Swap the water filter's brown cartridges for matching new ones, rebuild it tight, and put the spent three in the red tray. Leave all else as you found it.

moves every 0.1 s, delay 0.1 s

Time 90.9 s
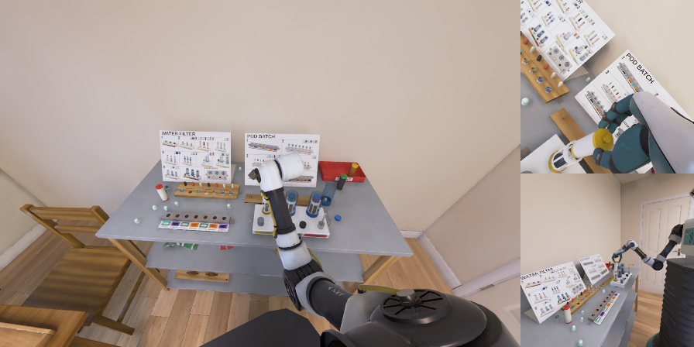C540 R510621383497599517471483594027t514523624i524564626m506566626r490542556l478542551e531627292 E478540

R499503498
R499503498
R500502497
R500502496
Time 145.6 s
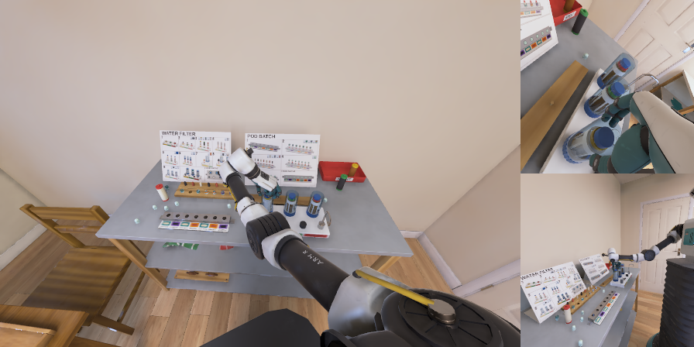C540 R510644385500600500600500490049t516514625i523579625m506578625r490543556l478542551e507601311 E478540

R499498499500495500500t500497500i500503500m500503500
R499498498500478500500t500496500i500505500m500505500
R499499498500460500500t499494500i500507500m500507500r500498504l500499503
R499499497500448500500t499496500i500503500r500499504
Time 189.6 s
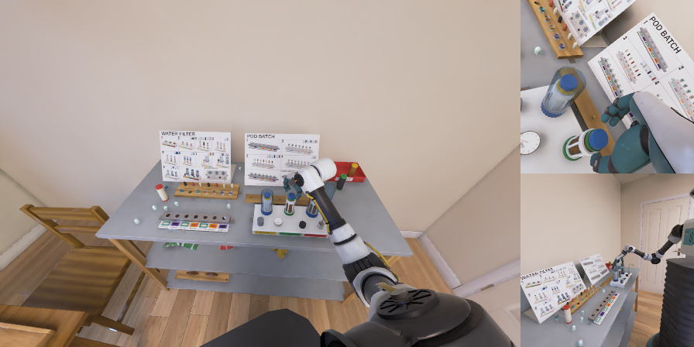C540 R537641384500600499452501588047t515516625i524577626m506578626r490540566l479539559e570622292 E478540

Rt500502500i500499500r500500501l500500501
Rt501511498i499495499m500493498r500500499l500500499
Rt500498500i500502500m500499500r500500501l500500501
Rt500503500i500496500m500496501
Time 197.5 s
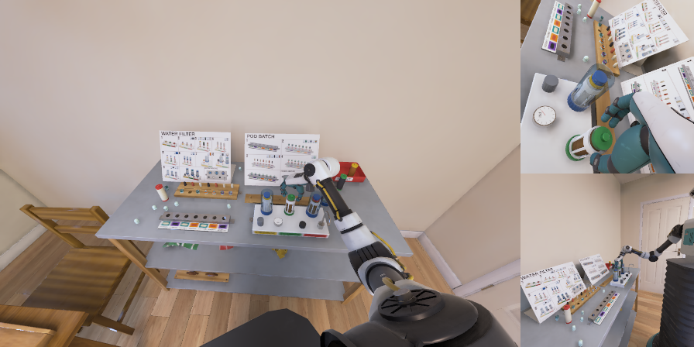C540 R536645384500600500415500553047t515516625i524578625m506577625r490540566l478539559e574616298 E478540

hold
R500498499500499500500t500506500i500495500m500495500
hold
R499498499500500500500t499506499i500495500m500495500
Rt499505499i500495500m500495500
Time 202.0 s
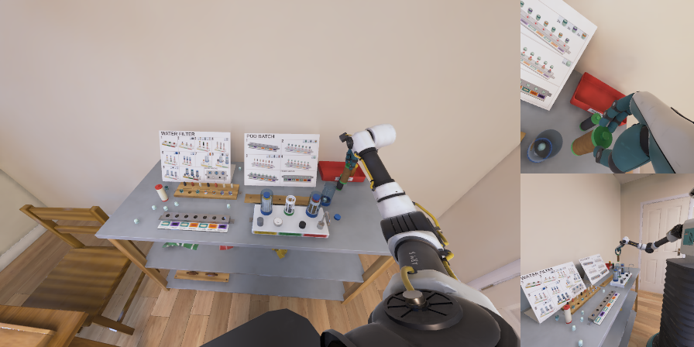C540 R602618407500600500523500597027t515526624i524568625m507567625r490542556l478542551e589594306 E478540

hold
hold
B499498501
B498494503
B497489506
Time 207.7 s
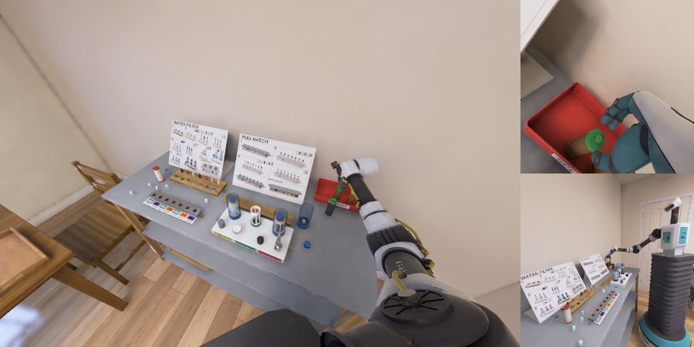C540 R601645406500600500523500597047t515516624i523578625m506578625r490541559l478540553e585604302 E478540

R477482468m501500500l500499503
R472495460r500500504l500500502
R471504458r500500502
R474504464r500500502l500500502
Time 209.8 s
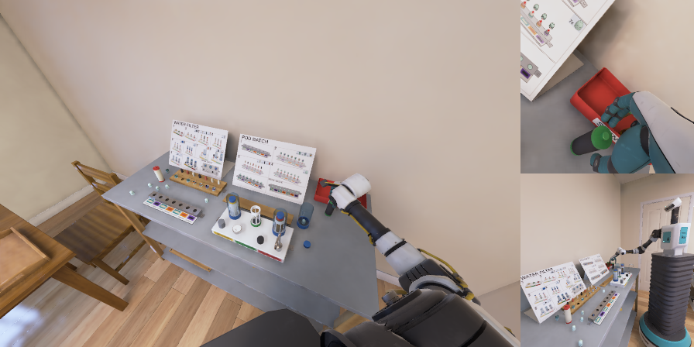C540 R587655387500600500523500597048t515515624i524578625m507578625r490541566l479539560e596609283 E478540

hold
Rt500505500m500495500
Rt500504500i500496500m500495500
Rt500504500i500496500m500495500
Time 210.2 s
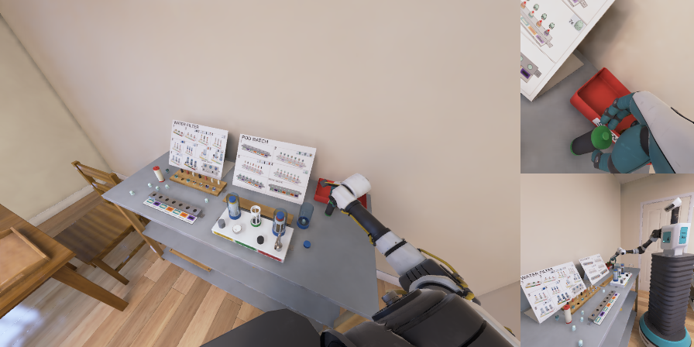C540 R587655387500600500523500597037t515521624i524573625m507572625r490541566l479539560e596609283 E478540

Rt500504500i500496500m500495500
Rt500504500i500496500m500495500
Rt500504500i500496500m500495500
Rt500501499i499500500m500499499
Rt500508498i499498499m500497498r500500499l500500499
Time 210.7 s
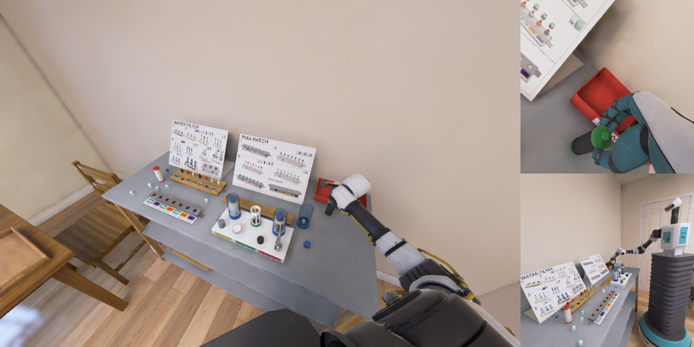C540 R587655387500600500523500597029t515523625i524568625m507567626r490541566l479539560e596609283 E478540

Rt501516496i499495498m499494497r500500497l500500497
Rt501520495i499492498m499491497l501500497
Rt501518495r500500497
Ri499491498m500491497r500500497l501501497
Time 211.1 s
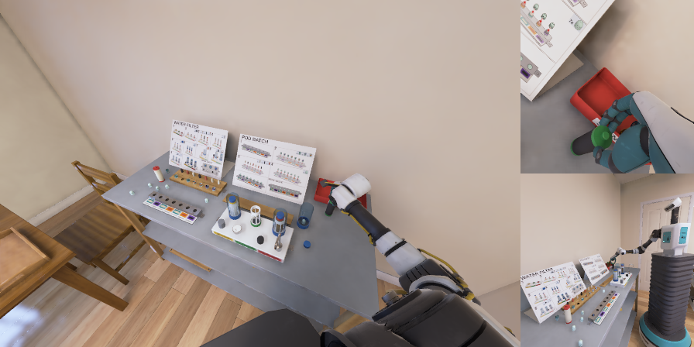C540 R587655387500600500523500597027t515526624i524569625m506567625r490540563l479539557e596609283 E478540

hold
R499493500r500500497l500500498
R499483500r500500497l500500498
R497470499
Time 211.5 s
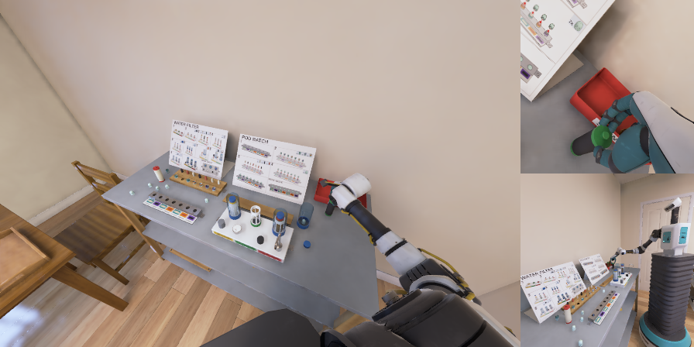C540 R587653387500600500523500597027t515526624i524568625m506567625r491540560l479539554e597608283 E478540

R495460499500499500500r499501497l500501498
R489454499500498500500
R480452499500497500500
R470455499500495500500r500501499l500501499
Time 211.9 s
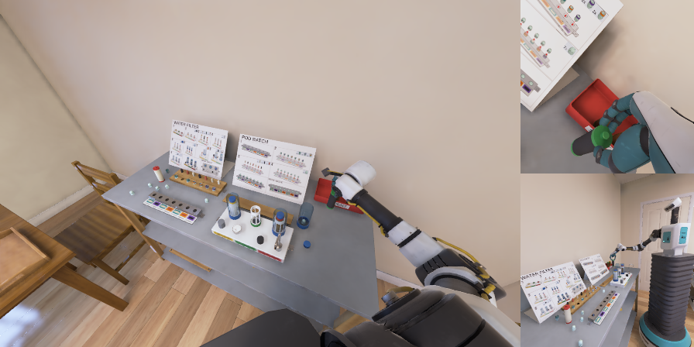C540 R583637387500600500520500598027t515526624i524568625m506567625r490541557l479540552e603599286 E478540

R462460499499493500500
R455467499499491500500
R450472499500491500500r500502499
R449476499500491500500
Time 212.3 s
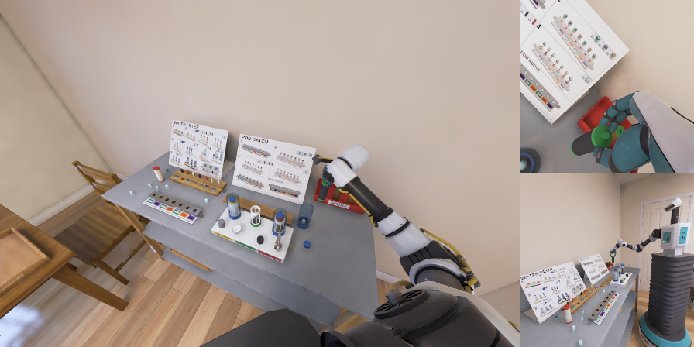C540 R567623387500600500510500600027t515526624i524568625m506567625r490542556l478541551e593605293 E478540

R448478499500490500500
R448479499500490500500
R449479499500490500500
R452479498500491500500
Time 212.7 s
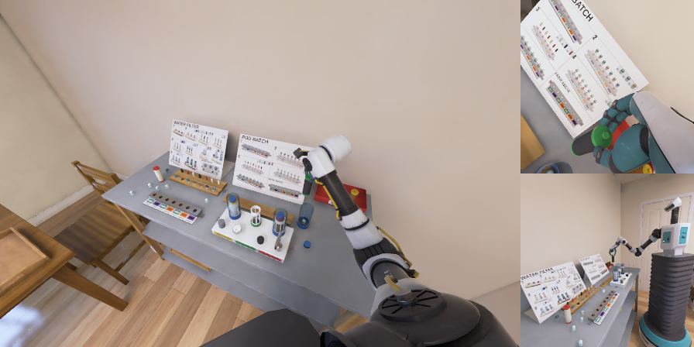C540 R548615386500600500497500600027t515526624i524568625m506567625r490543556l478541551e570615302 E478540

R458481498500492500500
R469486498500494500500
R484492499
hold
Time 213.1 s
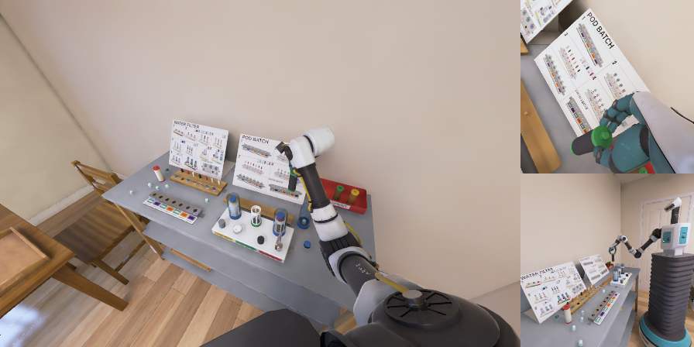C540 R535610386500600500488500599027t515526624i524568625m506567625r490543556l478541551e555616306 E478540

hold
hold
R499498498
B502506497
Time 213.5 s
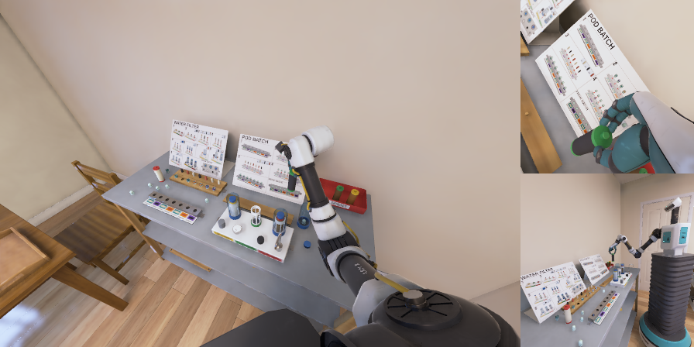C540 R535610386500600500488500599027t515526624i524568625m506567625r490543556l478541551e554616306 E478540

B504515491
B507527484
B510537478
B514546472
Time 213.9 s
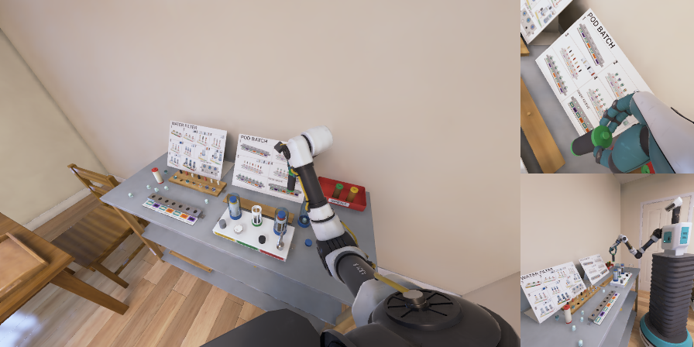C540 R534610386500600500488500599027t515526624i524568625m506567625r490543556l478541551e551617306 E478540

B517555467
B518560464
B519564461
B521567459
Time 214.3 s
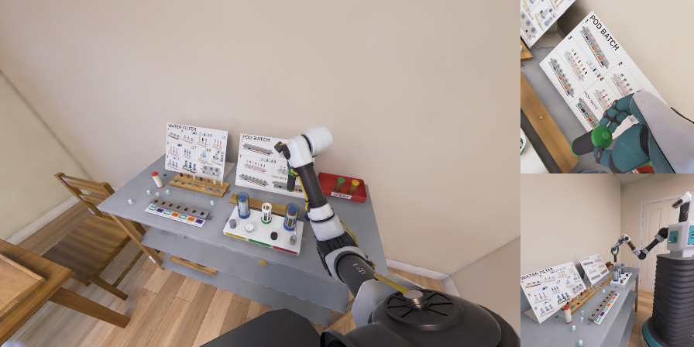C540 R535610386500600500488500599027t515526624i524568625m506567625r490543556l478541551e554616307 E478540

B521568458
B520567460
B519563462
B518558465
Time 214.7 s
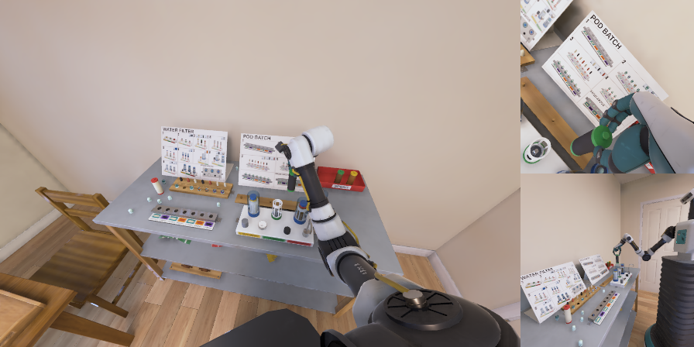C540 R536610386500600500488500599027t515526624i524568625m506567625r490543556l478541551e556616307 E478540

B516552468
B513544474
B510534480
B507524486
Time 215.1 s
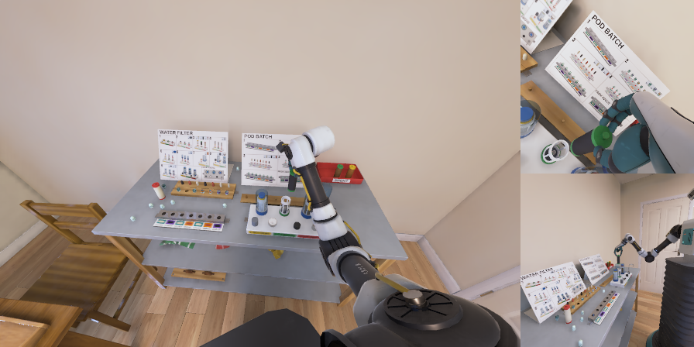C540 R536610386500600500488500599027t515526624i524568625m506567625r490543556l478541551e557616307 E478540

B503512492
hold
hold
hold
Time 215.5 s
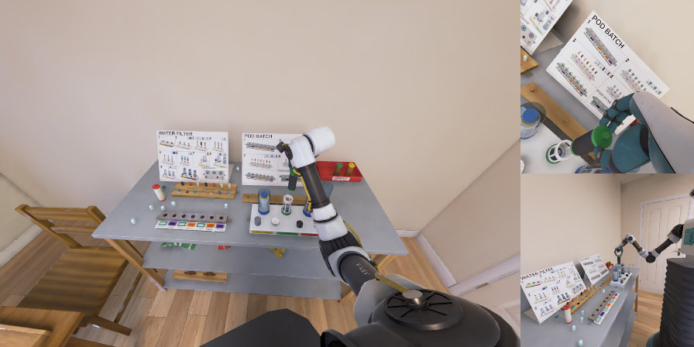C540 R536610386500600500488500599027t515526624i524568625m506567625r490543556l478541551e556616306 E478540

hold
hold
hold
hold
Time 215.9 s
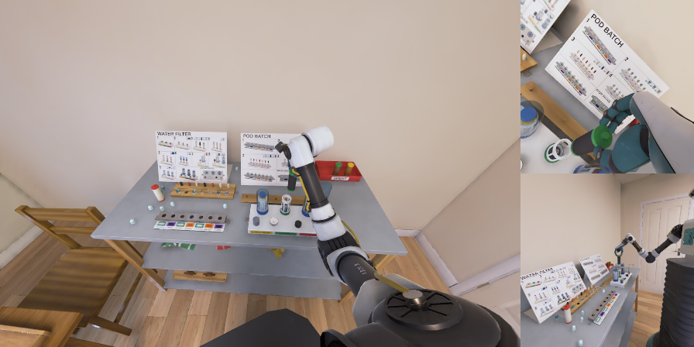C540 R535610386500600500488500599027t515526624i524568625m506567625r490543556l478541551e554616306 E478540

hold
hold
hold
R499500497501500500500
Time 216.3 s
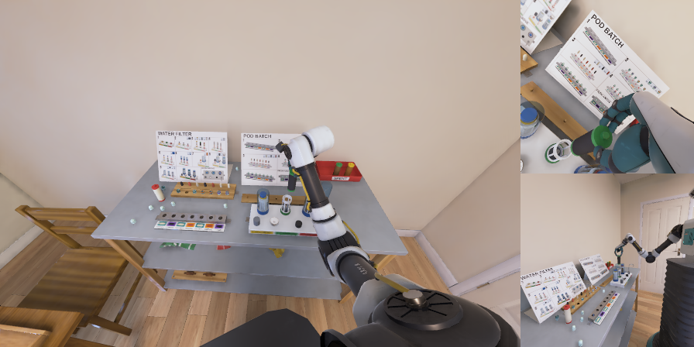C540 R535610386500600500488500599027t515526624i524568625m506567625r490543556l478541551e555616306 E478540

R496510492506500501500
R493521486511500502500
R492526483513500502500
R494522484512500502500
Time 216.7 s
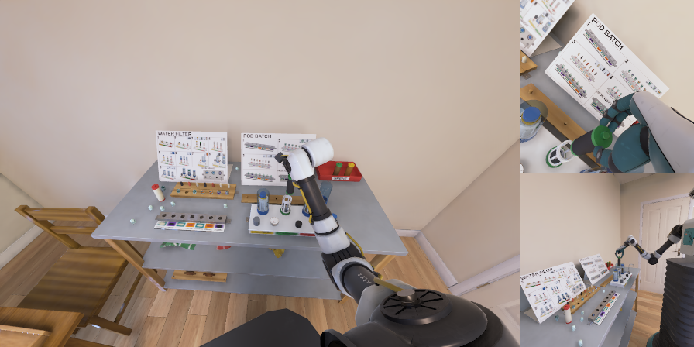C540 R534617383498599512488488599027t515526624i524568625m506567625r490543556l478541551e558624296 E478540

R496513490508500501500
hold
hold
hold
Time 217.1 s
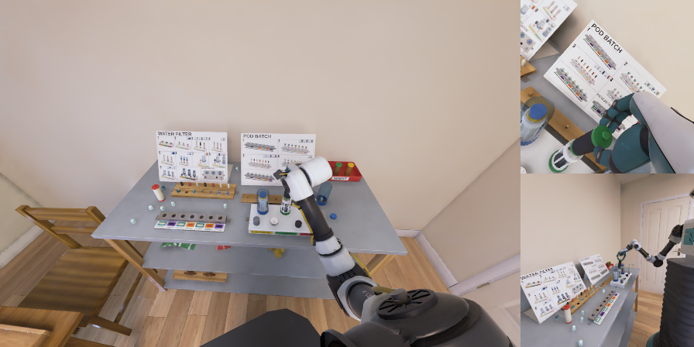C540 R533621381497598519489481598027t515526624i524568625m506567625r490543556l478541551e559627289 E478540

hold
R499499499
R499501499
R499503499
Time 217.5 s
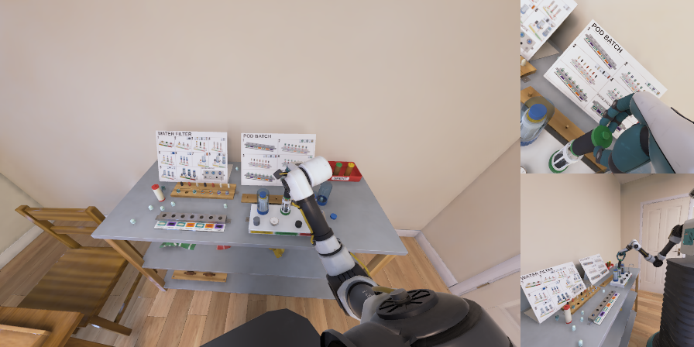C540 R533622381497598518489481598027t515526624i524568625m506567625r490543556l478541551e559627289 E478540

R499504499
R499503498
R499502497
R499501496
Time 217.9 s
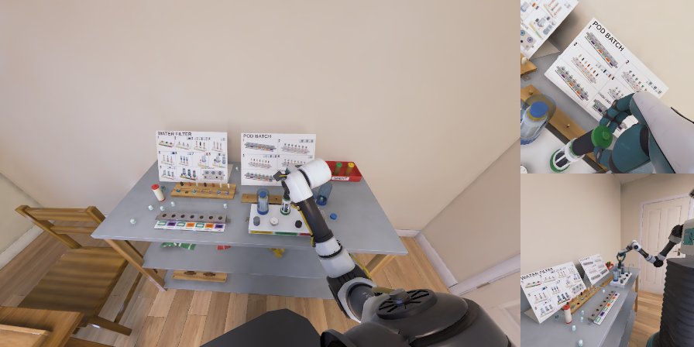C540 R533624381497598518489481598027t515526624i524568625m506567625r490543556l478541551e559628288 E478540

R499501497499500500500
R499501500497500500500
R498501504495500499500
R498500506495500499500
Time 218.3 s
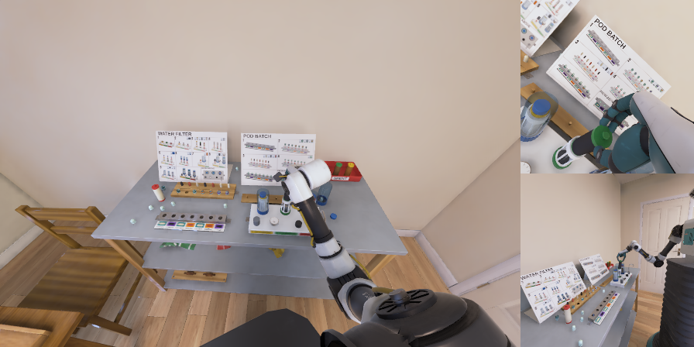C540 R533625381497599515489485598027t515526624i524568625m506567625r490543556l478541551e559628289 E478540

R498500506495500499500t501516496i499490498
R499500506494500499500
R499500506494500499500
R498501506494500499500
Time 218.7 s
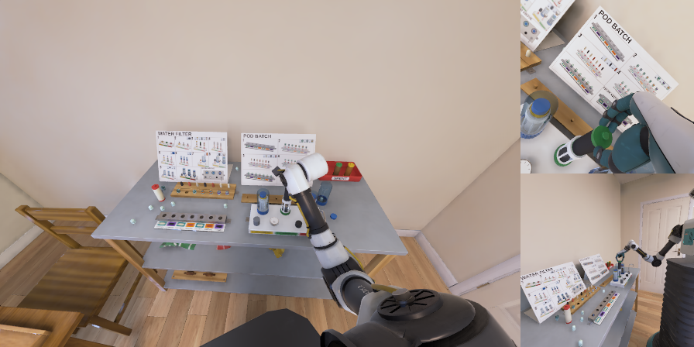C540 R533626383499600507488493599027t515526624i524568625m506566625r490543556l478541551e555625294 E478540

R498501505495500499500
R498501503496500500500
R499503500
R500504499500500500500
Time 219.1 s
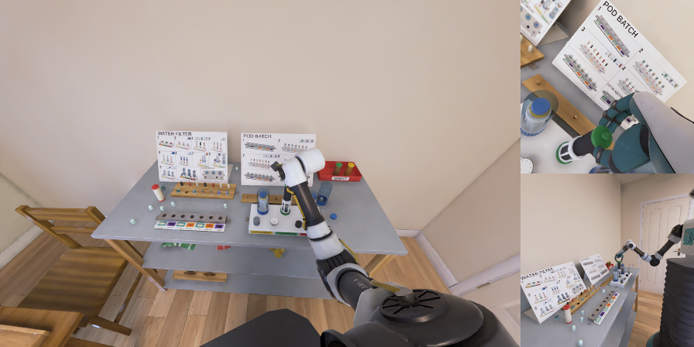C540 R532627385499600501488499599027t515526624i524568625m506566625r490543556l478541551e553624297 E478540

R500505498
R499504498
R499504498
R499504499
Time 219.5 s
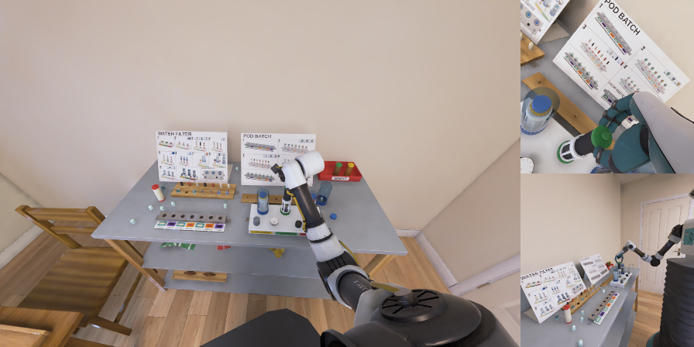C540 R532630385499600501488499599027t515526624i524568625m506566625r490543556l478541551e553625296 E478540

R499504499
R499505499
R499505499
R499504499
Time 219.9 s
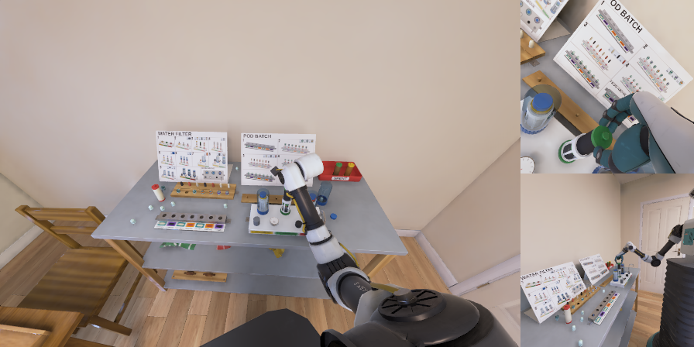C540 R532632385499600501488499599027t515526624i524568625m506566625r490543556l478541551e554626294 E478540

R499504499
R500504498
R500504498
R500504498
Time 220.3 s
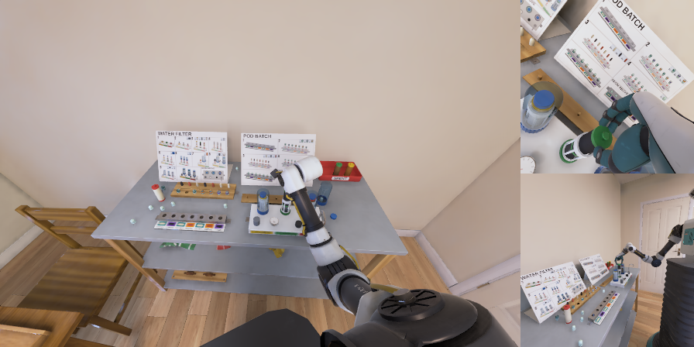C540 R532635385499600501488499599027t515526624i524568625m506566625r490543556l478541551e554626293 E478540

hold
R499500499
hold
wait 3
R500499499499500501500
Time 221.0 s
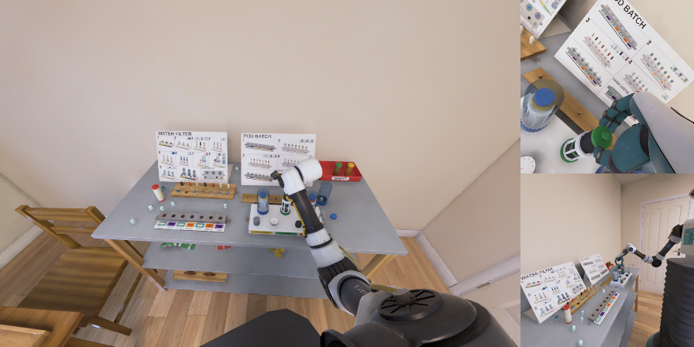C540 R532636385499600501488499599027t515526624i524568625m506566625r490543556l478541551e554626293 E478540

R500500500
R500502500
R499503499
R499505498
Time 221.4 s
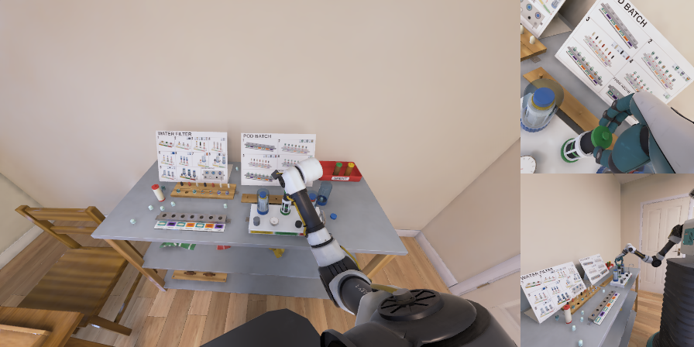C540 R532637385498600500488499599027t515526624i524568625m506566625r490543556l478541551e554626293 E478540

R499505498
R499504499
R499504499
R499504499
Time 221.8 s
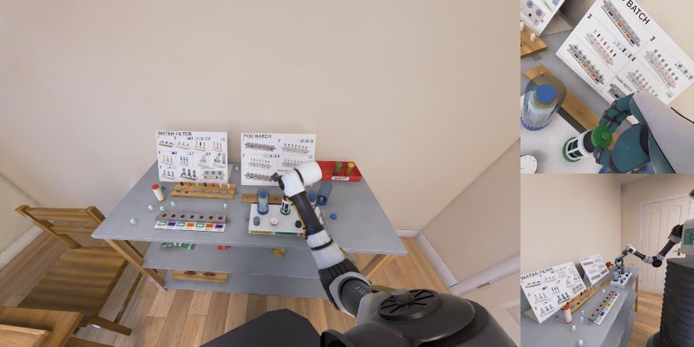C540 R532640385498600500488499599027t515526624i524568625m506566625r490543556l478541551e554627292 E478540

R500505499
R500504499
R500505498
R499504498
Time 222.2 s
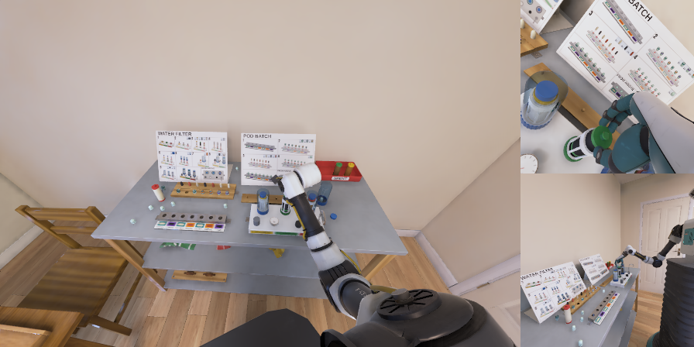C540 R533642385498600500488499599027t515526624i524568625m506566625r490543556l478541551e554628291 E478540

R499504499
R499504499
R499504499t502517496i498490497m500493498
R499504499
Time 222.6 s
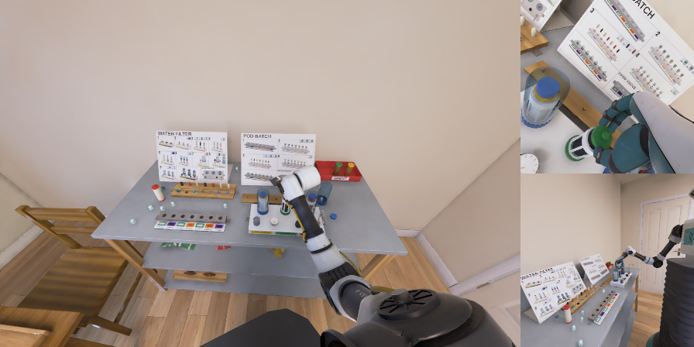C540 R532645385498600500488500599027t515526624i524568625m506566625r490543556l478541551e554628290 E478540

R499502499
hold
R499498499
hold
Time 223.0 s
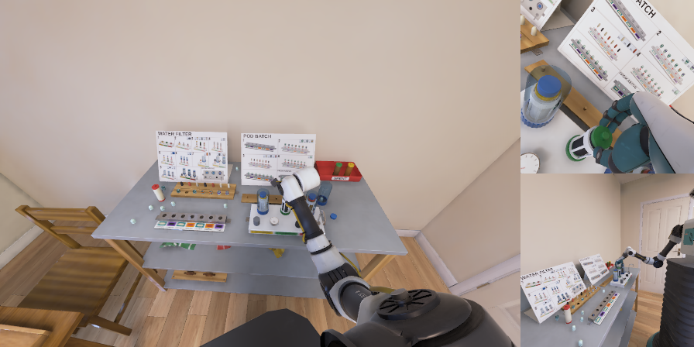C540 R532645385498600501488499599027t515525624i524567625m506566625r490543556l478541551e554628290 E478540

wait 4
Rt501510498i499495499m500496499
R499498499500499500500t500501500i500499500m500499500
Rt500498500i500502500m500502500
R500496499500499500500t500496500i500504500m500504500
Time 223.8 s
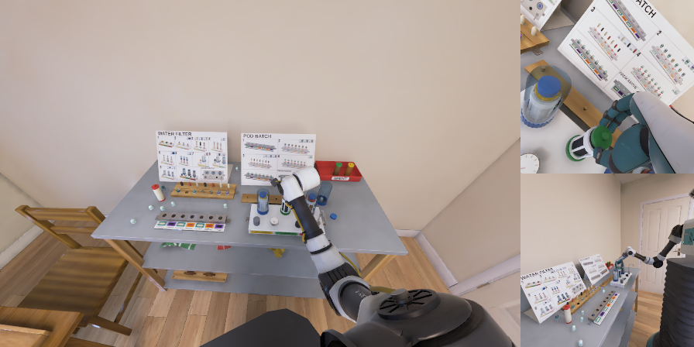C540 R532645385498600500488500599029t515524625i524568625m506567626r490543556l478541551e554628290 E478540

R500483499t500492500i500510500m500511500r500499502l500499502
R502468500r500498504l500499503
R511463504501498500500i500505500r500496505
R522469508500495500500r500499505l501499505
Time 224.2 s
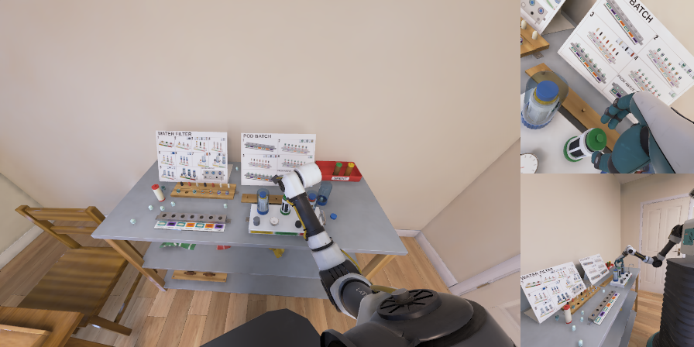C540 R533637385498600500487499599046t515516625i524578625m506577626r490542559l478540553e557625293 E478540

R537481513500490499500r500500504
R546493517500487499500r500501503l500500503
R551500518500486499500r500500502l500500502
R552501517500486500500r500500502
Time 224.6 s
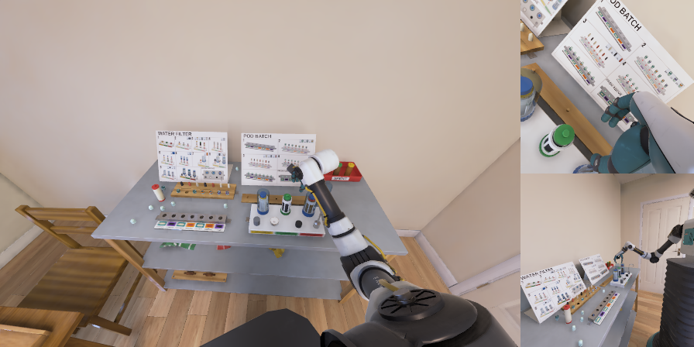C540 R548632391499600500473500596048t515515625i524578625m506578626r490541564l478540558e577614298 E478540

R552501511500484500500
R552502503501483500500l500500501
R551502492501482500500r500499501
R549503482500481500500
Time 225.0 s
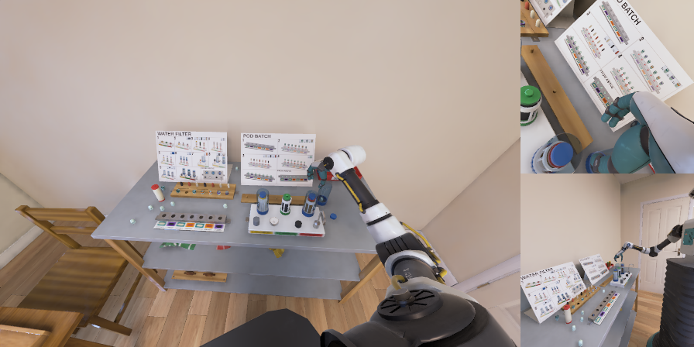C540 R569633395500600500453500588048t515515625i524578625m506578626r490541565l478539559e595600296 E478540

R545506473500481500500
R541513469500482500500
R533525472500486500500
R523537480500490501500
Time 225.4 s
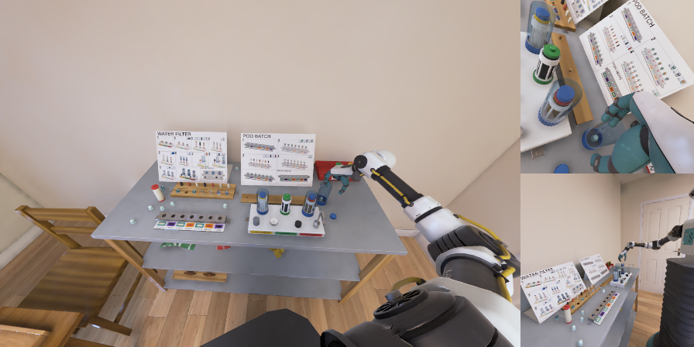C540 R586638386500600500432500574048t515515625i524578625m506578626r490540566l478539559e609583289 E478540

R512548488500494501500
R503552494
R498548498
R498540499
